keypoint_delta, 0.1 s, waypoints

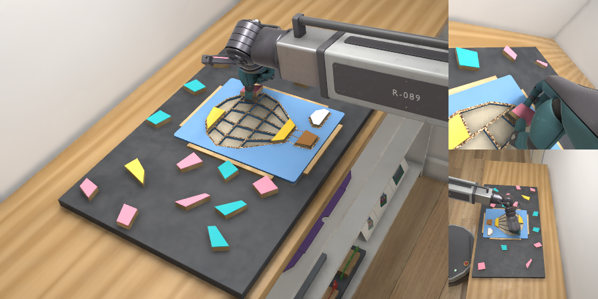R -1 785 1036, -1 100 -3, 17 3 99, 5, tips 17 29 104, 18 65 105, 7 32 71, -8 28 65, -17 31 56. Base. Camera 830, -6 68 73, 100 8 0

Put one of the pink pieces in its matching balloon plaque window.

R497506500502500505500499496t500504498i501494498m500500501r500500500l501500501 B501501500
